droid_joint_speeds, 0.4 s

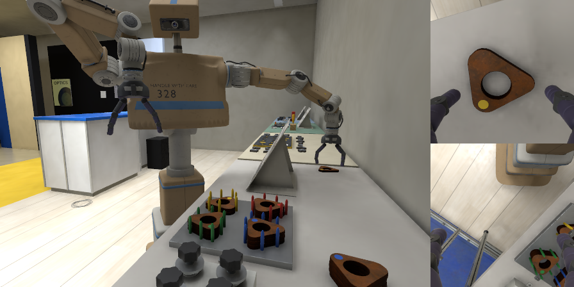R joints 127 27 -107 133 -67 24 106, 276 -185 268, 0 0 -100, 0 100 0, 126, tips 0 -74 146, 0 74 147. L joints 81 90 -131 51 -47 29 -76, 113 751 44, 0 0 -100, 75 67 0, 101, tips 0 59 146, 0 -58 147. Torso joints 615. Base. Camera 1074 -196 352, -93 32 -17, 32 95 0

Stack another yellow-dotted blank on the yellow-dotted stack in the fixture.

[0.00, 0.00, 0.00, 0.00, 0.00, 0.00, 0.00, 0.00, 0.000, 0.000, 0.000, 0.000, 0.000, 0.000, -0.04, -0.02, -0.03, -0.01, 0.07, 0.03, 0.05, 0.20, 0.000, 0.000, 0.000, 0.000, 0.000, 0.000, 0.000, 0.000, 0.000, 0.000]
